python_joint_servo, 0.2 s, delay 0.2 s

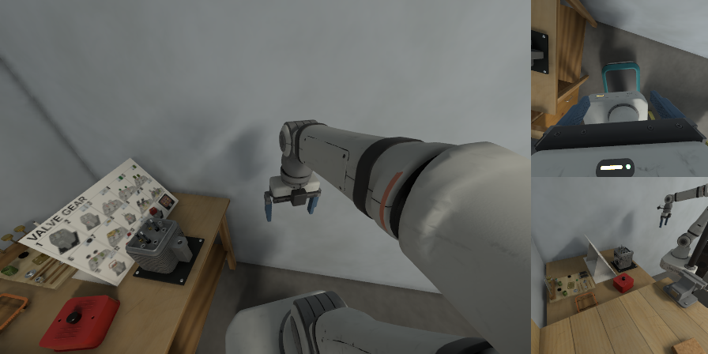R joints 0 -23 131 0 73 0, 297 0 324, 0 0 -100, 0 -100 0, 110. Torso joints 452. Base. Camera 5 133 713, 75 -16 -64, -21 -98 0
arm.servo_j([0.007, -0.409, 2.289, 0.003, 1.266, -0.009])
arm.gripper.move(0.110)
torso.move(0.452)
base.move(0.000, 0.000, 0.000)

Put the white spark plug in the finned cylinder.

base.move(0.085, 0.000, 0.000)
